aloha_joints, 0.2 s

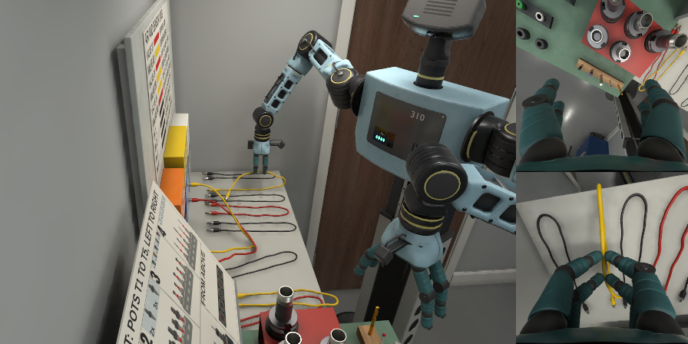R joints 55 121 -116 108 95 -32 -74, 109 -565 893, 0 1 -100, 60 80 1, 1, tips 19 -7 132, 19 11 132, -19 13 129, -19 -4 131. L joints 80 56 -63 101 -92 109 -46, 471 269 1175, 0 0 -100, 0 -100 0, 112, tips 19 66 131, 19 -66 131, -19 -66 131, -19 66 131. Torso joints 825. Base. Camera 952 484 1646, -54 -68 -49, -80 60 5
[1.401, 0.978, -1.104, 1.771, -1.600, 1.908, -0.805, 1.00, 0.019, 0.066, 0.131, 0.019, -0.066, 0.131, -0.019, -0.066, 0.131, -0.019, 0.066, 0.131, 0.968, 2.113, -2.022, 1.878, 1.666, -0.560, -1.298, 0.01, 0.019, -0.007, 0.132, 0.019, 0.011, 0.132, -0.019, 0.013, 0.129, -0.019, -0.004, 0.131, 0.825, 0.000, 0.000, 0.000]

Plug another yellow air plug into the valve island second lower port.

[1.400, 0.978, -1.104, 1.771, -1.601, 1.908, -0.805, 1.00, 0.019, 0.066, 0.131, 0.019, -0.066, 0.131, -0.019, -0.066, 0.131, -0.019, 0.066, 0.131, 1.007, 1.939, -2.150, 1.716, 1.721, -0.453, -1.310, 0.00, 0.019, 0.010, 0.123, 0.019, -0.012, 0.120, -0.019, -0.003, 0.123, -0.019, 0.015, 0.120, 0.825, 0.000, 0.000, 0.000]
